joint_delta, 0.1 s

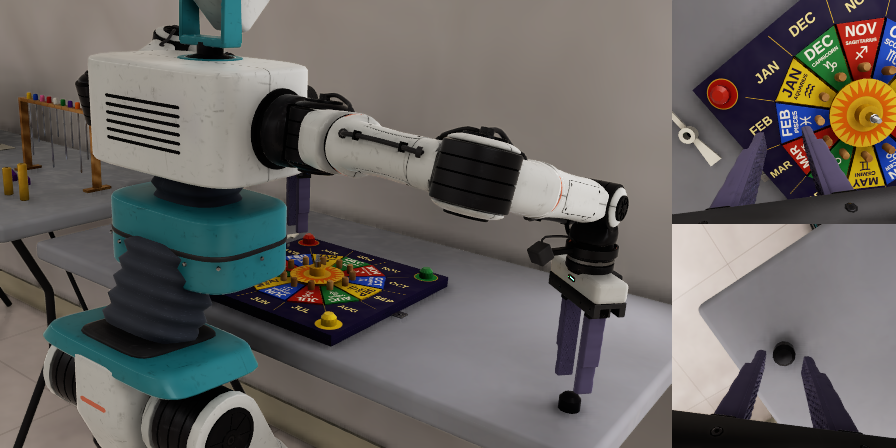R joints 82 112 -97 109 -92 75 -143, 239 -573 53, 0 0 -100, 65 76 0, 45. L joints 104 31 -111 109 98 -73 45, 415 109 98, 0 -1 -100, -49 -87 0, 45. Torso joints 294. Base. Camera -773 -906 573, 76 58 -29, 62 -79 4

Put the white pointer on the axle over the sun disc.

R500499499500499499501500 L501556487470499491445500 B500500500
